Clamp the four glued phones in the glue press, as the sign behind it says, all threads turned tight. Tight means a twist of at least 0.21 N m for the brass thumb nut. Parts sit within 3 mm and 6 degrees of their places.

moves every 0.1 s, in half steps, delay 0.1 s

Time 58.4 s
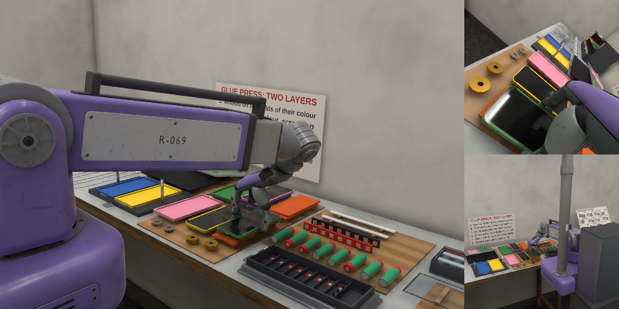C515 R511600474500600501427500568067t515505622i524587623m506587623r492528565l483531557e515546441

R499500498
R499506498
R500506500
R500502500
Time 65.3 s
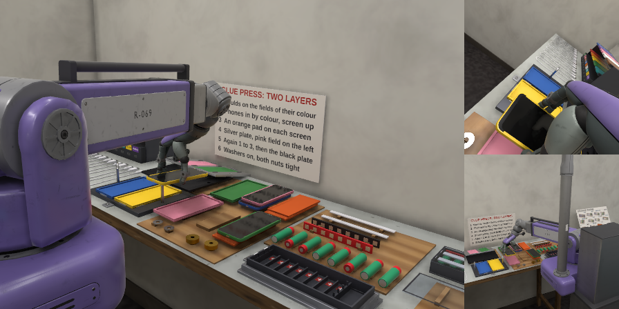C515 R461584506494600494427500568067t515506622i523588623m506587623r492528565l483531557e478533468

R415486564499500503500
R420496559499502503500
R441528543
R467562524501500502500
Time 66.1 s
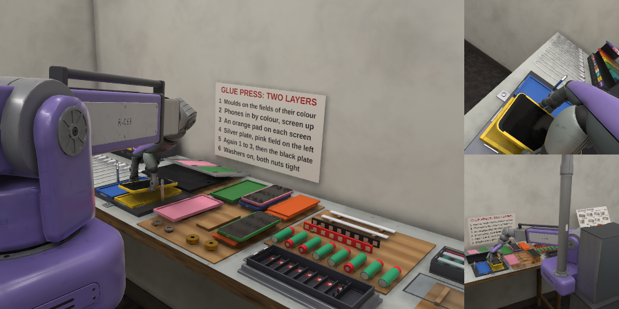C515 R441598521493599493427499568067t515506622i523588623m506587623r492528565l483531557e462543484

hold
hold
hold
R501502497502500499500
R500508496
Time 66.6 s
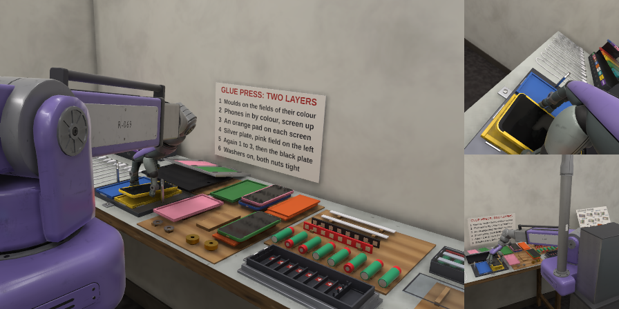C515 R441599521493599493427499568067t515506622i523588623m506587623r492528565l483531557e462546483

R498506496502500499500
R499500498
hold
hold
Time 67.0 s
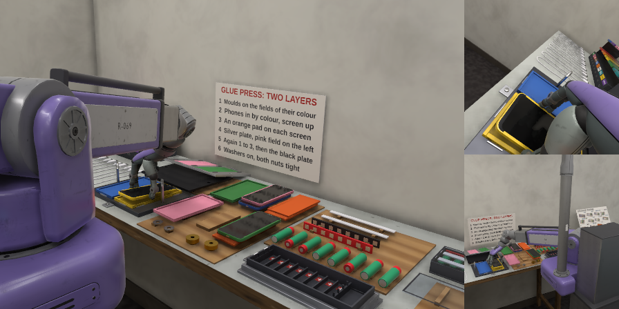C515 R441601520493600494427499568067t515506622i523588623m506587623r492528565l483531557e461547483

R501498497t500515499i500494501m500493500r500500499l501500500
Rt500501500i501500500m500501500r500501500l501500500
Rt500499500i500501500r499500500l500500501
Rr499500500l500500501
Rt500499500i499501500m500501500r500500499
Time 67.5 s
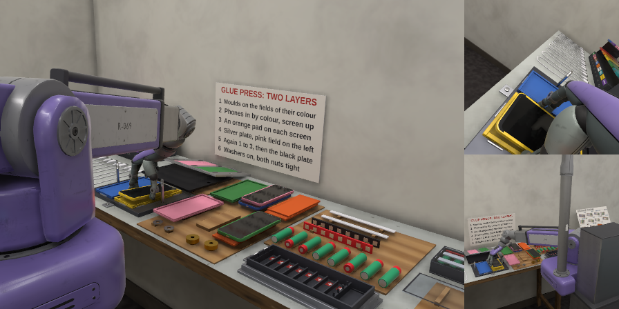C515 R441601520493600494427499568070t515504623i524589623m506589623r492529565l483531557e461547483

Rt500498500i500502500m500502500r500500501l500500501
Rt500495500i500506499m500506500r500501504l500500502
Ri500506499r500501506l500501509
Ri500504499l500500506
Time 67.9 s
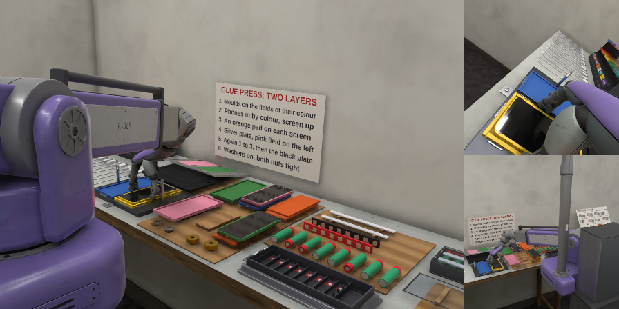C515 R441601520493600494427499568075t515502623i523592622m506592623r492529567l482531558e461547483

Ri500501500r500501503l500501509
R502486499t500500499r500501503l500501506
R502464499r500501503l500502506
R501458497r499501503l500501502
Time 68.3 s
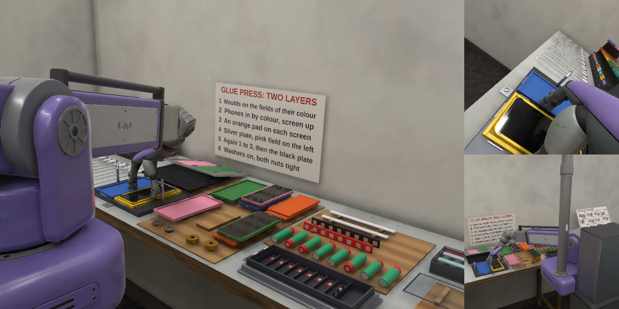C515 R441600520493600494427499568081t515499622i523595622m506595623r492530574l482531567e461546483

R499474498r499501503l500501502
hold
Rr500500501
Rl501500501
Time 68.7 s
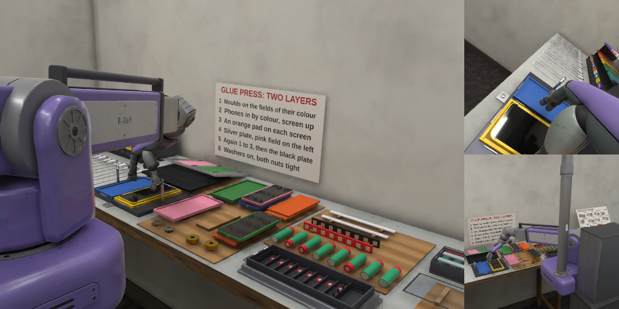C515 R441595520493600494427499568080t515500622i523595622m506595623r491532578l481532570e461542483

R501498497
hold
R501476497
R501434497
R518416501501500497500t500501500
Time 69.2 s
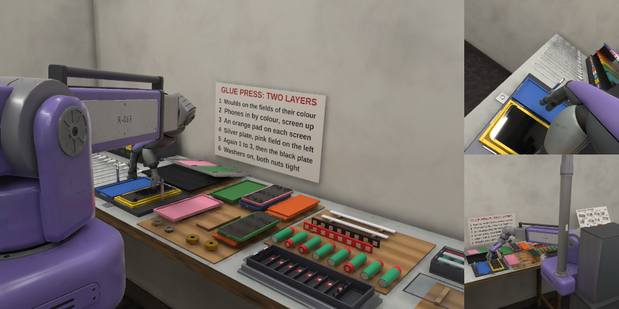C515 R441592520493600494427499568080t515500622i523595622m506595623r491531578l482532570e461541483

R547430507500500496500t500507501i500497501m500497500r500499499l501500499
R577466513501498493500t500501500i500499500m500499500r500500499l500501500
R594498518500498491500t500504501i500498501m500498500
R601518519501500488500t500498500m501500500l500500501
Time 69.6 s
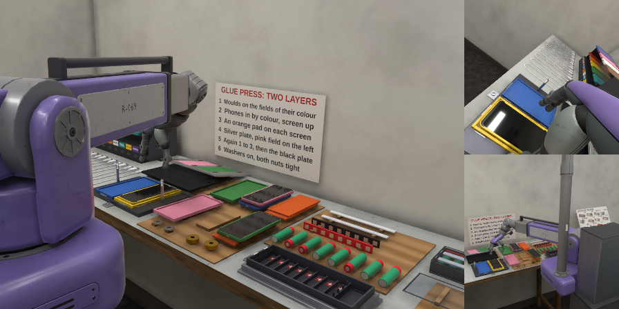C515 R452581522497600495426501568075t515503622i523593622m506593623r491531578l482532570e467530484

R601524519501500488500m501500500
R603524518501498488500m500500499
R603524518500498487500m499500500
R603524518500500487500i500501500
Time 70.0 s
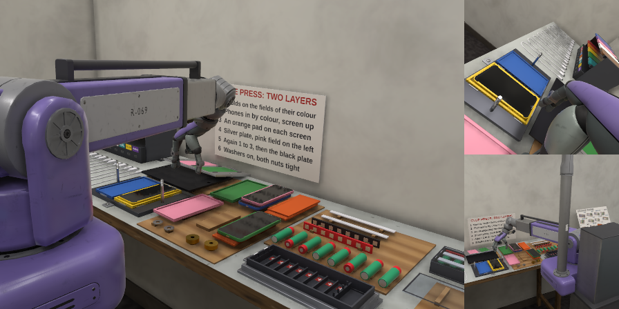C515 R472586527504600495426507567076t515502622i523592622m507593623r491532578l481532570e482532489

R603524518503500488500
R603524518503500488500
R603524518501498488500
R599528518501498488500
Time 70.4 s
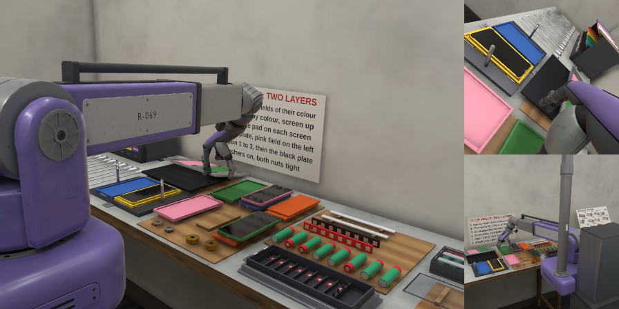C515 R494591531512599496427512567076t515502622i523593622m506593623r491532578l481532570e497535494

R592534517501500488500
R569528510500500491500
R535514504
R508502498501500497500
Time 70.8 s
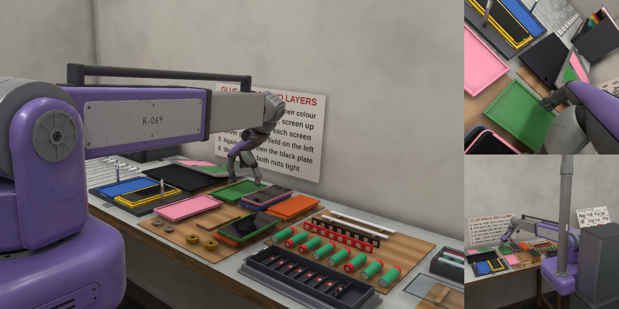C515 R510597534518598496427516566076t515502622i523593622m506593623r491532578l481532570e510540498

hold
hold
R501508497500498500500
R501518497500496500500
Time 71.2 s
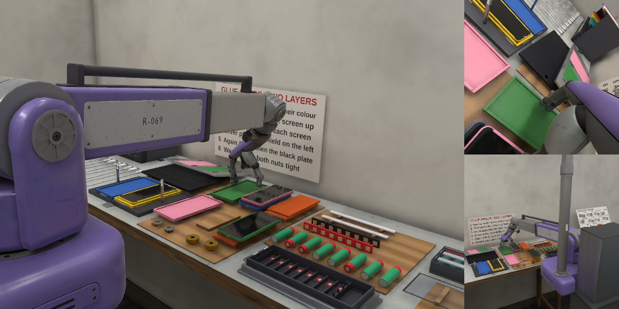C515 R510597534519598497427517567076t515502622i523593622m506593623r491532578l481532570e510541498

R499516498
hold
R493498503
R488496508
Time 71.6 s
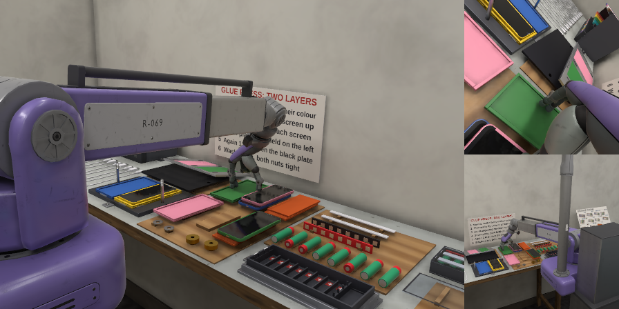C515 R510600534519598497426517565076t515502622i523593622m506593623r491532578l481532570e511543499

R485496511
R485496511
R490498507
R498496501
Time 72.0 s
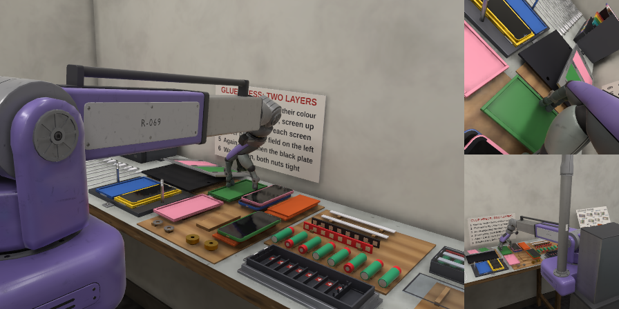C515 R507600537519598497426517565076t515502622i523593622m506593623r491532578l481532570e508543501

R516488486503500503500
R534480473503500507500
R552484460506502513500
R567494454508504518500
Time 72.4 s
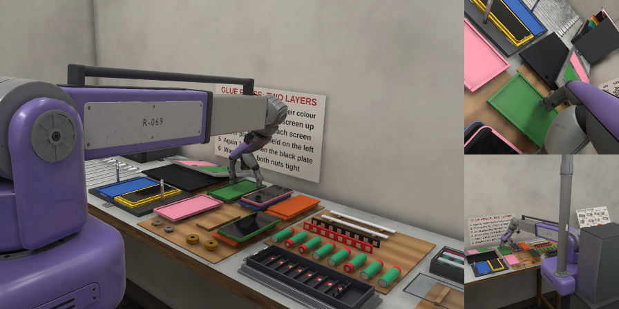C515 R511598534516599498426513566076t515502622i523593622m506593623r491532578l481532570e512542499

R575502448507504521500
R571502449507504519500
R546500466506502513500
R519500484
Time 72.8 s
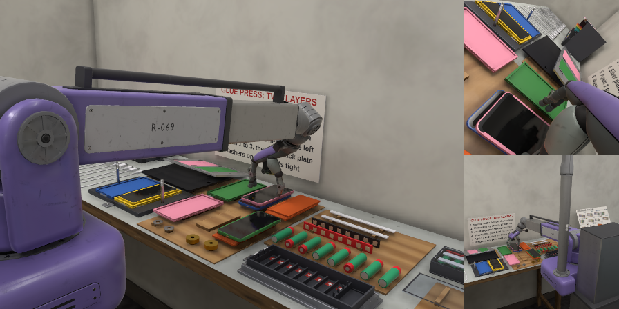C515 R525598525503600503427500568076t515502622i523593622m506593623r491532578l481532570e528545489

hold
R499498498
hold
R499504498
R499518498498500501500
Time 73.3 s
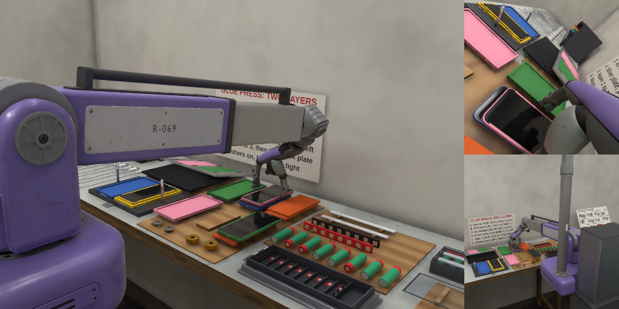C515 R526598524502600504427499568076t515502622i523593622m506593623r491532578l481532570e531545487

R499522498
hold
hold
hold
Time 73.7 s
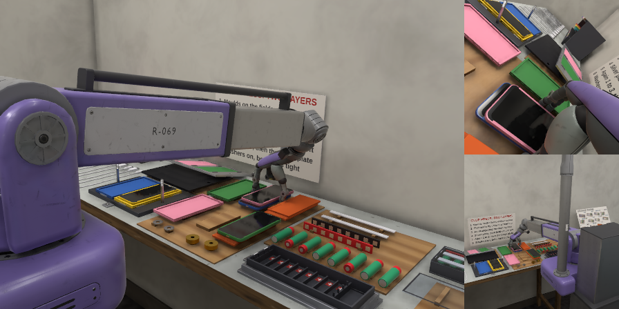C515 R526602524502600503427499568076t515502622i523593622m506593623r491532578l481532570e532548487

Rt500502500i500498500m500499500
Rt500505500i500495501m500495500
hold
Rt500504500i500494501m500495500
Ri500497501m500498500
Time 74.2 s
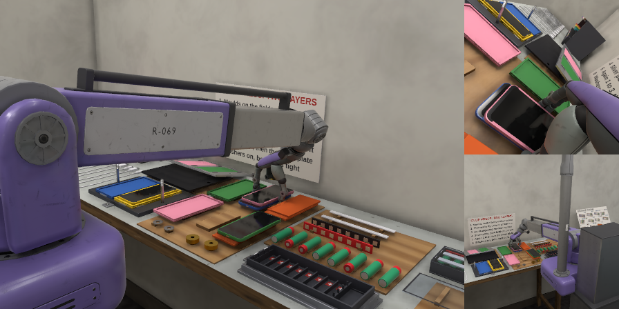C515 R525602524502600503427499568070t515505622i523590623m506590623r491532578l481532570e532548487

Rt500514500i500492501m500494500r500499497l501500498
Rt501525498i499487501m500489499r500499496l502499496
Rt502529496i499486501m500487498r500499496
Rt502529495i499485500m500486498r500499496l502500496
Rr500499496l502500496
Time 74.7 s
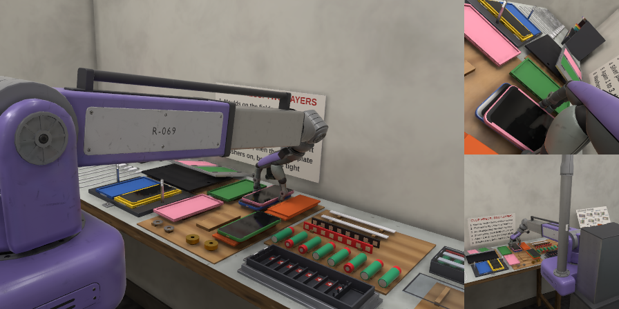C515 R525602524502600503427499568067t515506622i523588623m506588623r491531574l482531566e532548487

R501496497t502529496r500499496l501500496
R501482497t502528496r500499496l501499496
R499470498r500499496l501500496
R499474498t502529495r500499496
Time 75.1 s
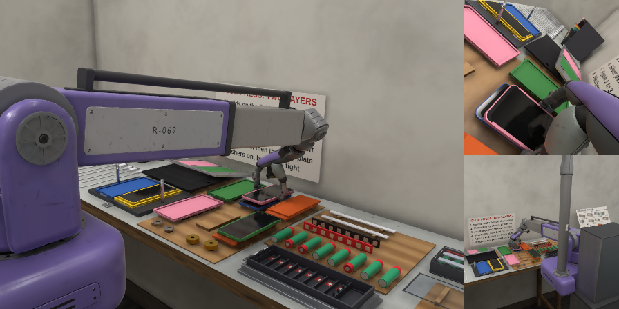C515 R526600524502600503427499568067t515506622i523587623m506588623r492529570l483530561e532547487

R499486498r500499496l500500498
Rr500500496l500500498
hold
hold
R476492472t502528496r500500497
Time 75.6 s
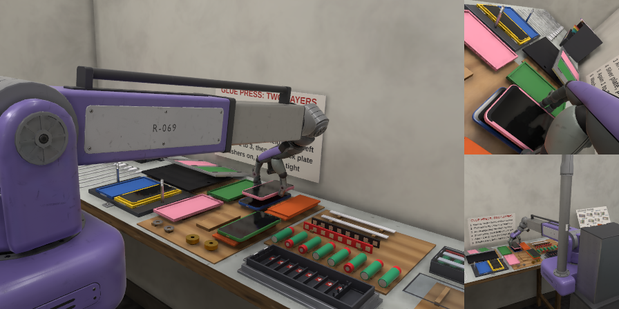C515 R526598524502600503427499568066t515506622i524588623m506588623r492529566l483531557e532545487

R450488444501500497500
R431490426
R427498424
R426504422
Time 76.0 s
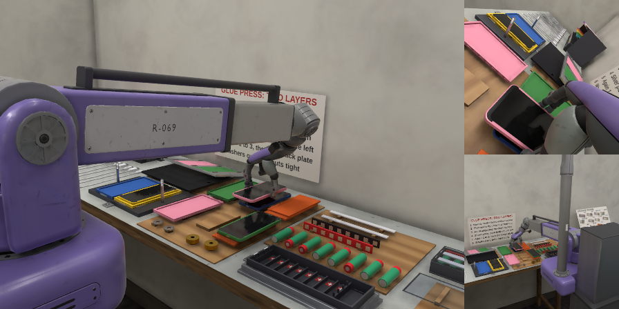C515 R518597516503600504427500568067t516506622i524588623m506588623r492528564l483531556e523544478

R426504422500500500500
R426504422
R429506423500500500500
R434516429
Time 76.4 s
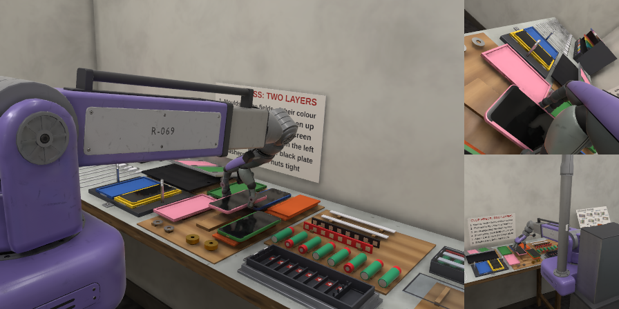C515 R503598500504600504427500568067t516506622i524588623m506588623r492528564l483531556e508544462

R444522440500500500500
R465516463
hold
R501500497
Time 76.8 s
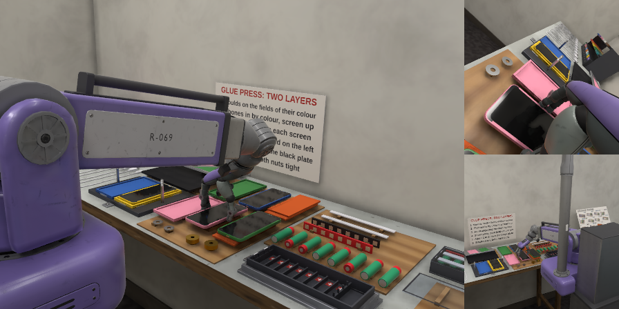C515 R491602489504600505427500568067t516506622i524588623m506588623r492528564l483531556e497547451

hold
hold
hold
R499502498
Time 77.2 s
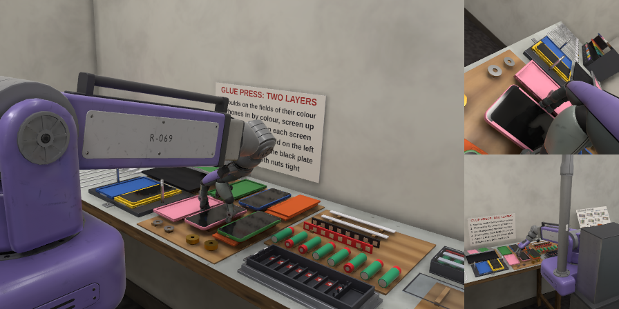C515 R491602488504600504427500568067t516506622i524588623m506588623r492528564l483531556e497547451

R499506498499498498500
hold
hold
hold
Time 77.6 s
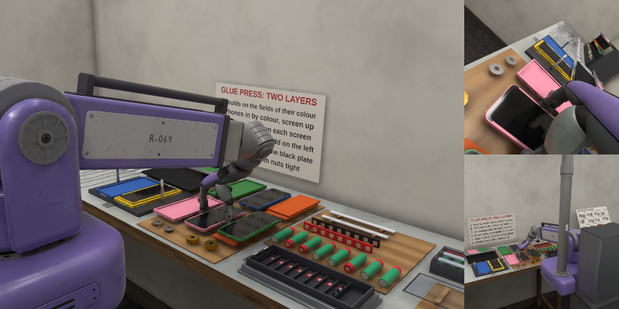C515 R491603488504600504426501568067t516506622i524588623m506588623r492528564l483531556e497548451

R499500498t501522498i499489501m500490499
Rt500507500i500496501m500497500r500500499
Rt500499500i500501500m500501500r500500501
R502496499r499500500
Ri500501500m500501500r500500499
Rt500500499i500501500m500501500r500500499
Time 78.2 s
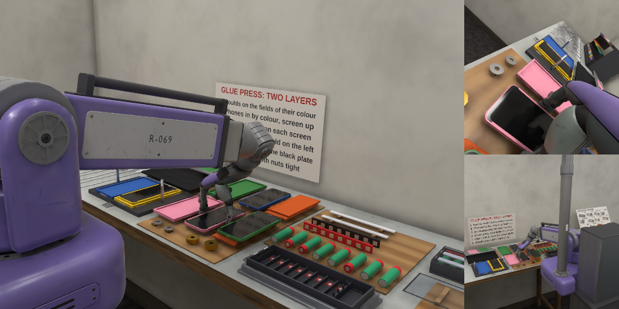C515 R491604489504600504426501568071t516504623i524589623m506589623r492528565l483531557e497548451

Rt500498500i500503500m500503500
Rt500494500i500506499m500506500r500500503l500500503
Rt500495500i500505499l500500505
Rt499498500m500503500r499502508l499501510
R499496498r499502507l500501506
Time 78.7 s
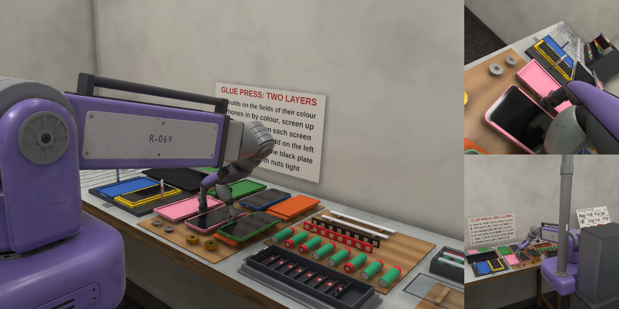C515 R491603489504600504426501568081t516499622i524595622m506595623r492528567l483531559e497548451

R499484498t500501500i500499500r500501505
R501472497t500501500r500501503l500501502
R501476497r500501503l500501502
Rr500501503l500501505
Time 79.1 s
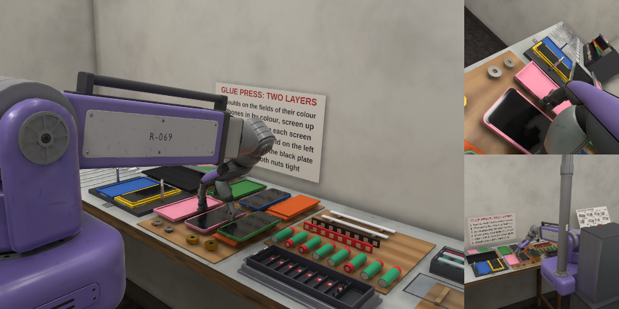C515 R491601489505600504426501568081t515499622i524594622m506595623r492530575l482532565e497546451

hold
Rl500500503
hold
R515492513i500498501l500500501
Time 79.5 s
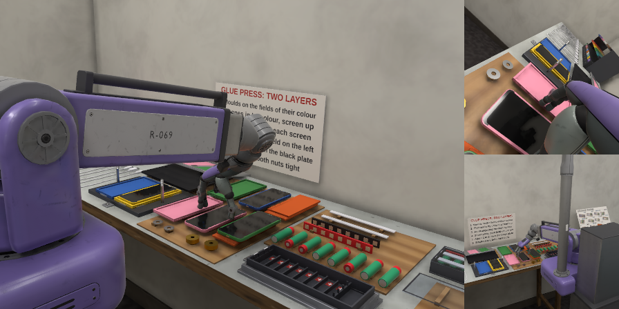C515 R491600488504600504426501568080t515500622i524594622m506595623r492531578l482532570e497545451

R537484538502500499500t500502500i500499501m500498500
R559482561504500498500
R572492575
R576500577504500498500t500501500
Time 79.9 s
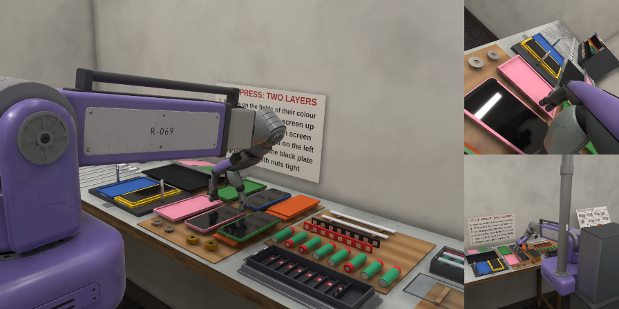C515 R500597497505600505426500568078t515501622i524593622m506594623r492531578l482532570e503543457

R578504578505502497500
R578502578
R576502579505500497500
R573506576
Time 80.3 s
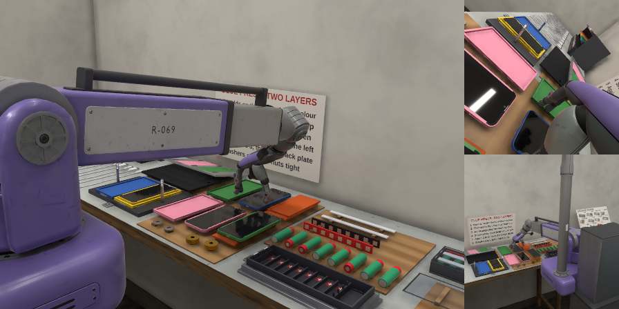C515 R515598514506600507427500568077t515502622i524593622m506593623r492531578l482532570e518544473

R570516571503500497500
R553516553503502497500
R527508525
hold
